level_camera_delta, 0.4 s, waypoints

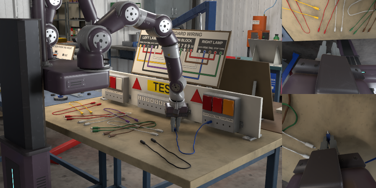R 158 515 1621, -1 97 24, 100 0 7, 11. L -268 264 1818, -16 98 -9, 48 0 -88, 21. Base. Camera 530, 0 21 98, 100 0 0

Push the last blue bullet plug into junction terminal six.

R501500501500500500489 L501500500500500500500
